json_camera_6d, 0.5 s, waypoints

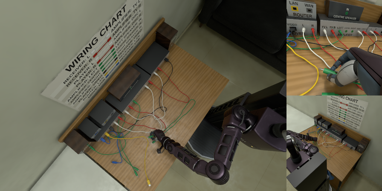R 55 270 1170, -48 34 81, -27 -93 23, 1, tips 13 30 104, 13 50 105, 6 37 55, -8 33 50, -18 33 45. Base. Camera 1240, 0 -24 -97
{"arm": {"position": [0.055, 0.270, 1.170], "rotation": [-0.835, 0.108, -0.540, -0.272, -0.933, 0.234], "gripper": 0.001, "thumb": [0.013, 0.030, 0.104], "index": [0.013, 0.050, 0.105], "middle": [0.006, 0.037, 0.055], "ring": [-0.008, 0.033, 0.050], "little": [-0.018, 0.033, 0.045]}, "base": [0.000, 0.000, 0.000]}

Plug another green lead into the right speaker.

{"arm": {"position": [0.056, 0.263, 1.149], "rotation": [-0.843, 0.081, -0.531, -0.238, -0.942, 0.235], "gripper": 0.000, "thumb": [0.014, 0.036, 0.102], "index": [0.014, 0.044, 0.103], "middle": [0.006, 0.037, 0.055], "ring": [-0.009, 0.035, 0.048], "little": [-0.018, 0.034, 0.044]}, "base": [0.000, 0.000, 0.000]}
